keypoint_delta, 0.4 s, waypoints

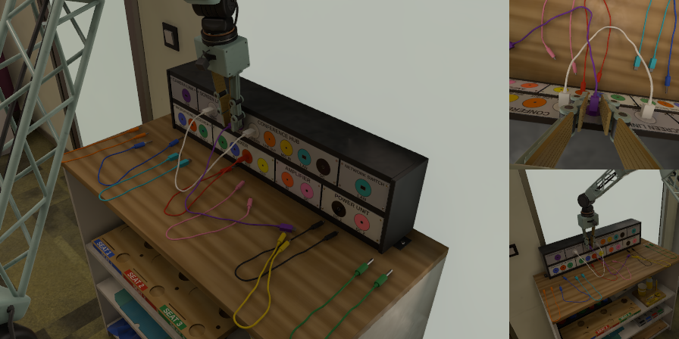R -66 645 1213, 9 99 8, -68 0 73, 27. Base. Camera 817, 0 56 83, 100 0 0

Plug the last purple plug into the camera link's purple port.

R492472489504498500518499499 B500500500
